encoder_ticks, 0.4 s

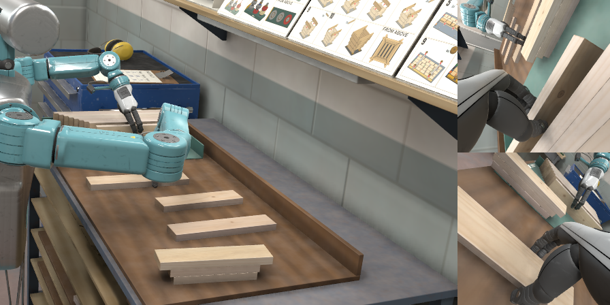R joints 97 21 -86 93 97 -58 -20, 493 35 30, 0 0 -100, 3 100 0, 68, tips 15 5 124, 21 88 126, 4 88 125. L joints 83 71 -63 86 117 -70 -88, 556 372 62, 39 -2 -92, 1 100 -1, 12, tips 15 -30 124, 21 -57 125, 4 -57 125. Torso joints 204. Base. Camera -123 -1660 696, 43 85 -31, 90 -42 10
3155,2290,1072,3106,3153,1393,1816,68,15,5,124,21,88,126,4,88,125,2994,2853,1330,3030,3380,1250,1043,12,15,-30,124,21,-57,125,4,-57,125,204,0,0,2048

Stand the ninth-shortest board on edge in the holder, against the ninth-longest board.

3154,2291,1072,3105,3152,1394,1815,61,15,10,124,21,84,126,4,83,125,3000,2849,1330,3025,3371,1246,1048,0,15,-35,123,21,-54,124,4,-55,124,204,0,0,2048
